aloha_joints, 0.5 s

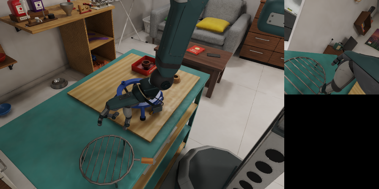R joints -59 83 86 -44 14, 359 546 123, 4 35 -94, 65 70 29, 49, tips 15 3 125, 15 91 126, 6 44 74. Torso joints 936. Camera 9 757 605, 54 -54 -65, -70 -71 2
[-1.032, 1.452, 1.493, -0.766, 0.248, 0.51, 0.015, 0.003, 0.125, 0.015, 0.091, 0.126, 0.006, 0.044, 0.074, 0.936]

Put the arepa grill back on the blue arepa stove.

[-1.124, 1.577, 1.163, -0.399, 0.499, 0.51, 0.015, 0.003, 0.125, 0.015, 0.091, 0.126, 0.006, 0.043, 0.075, 0.936]
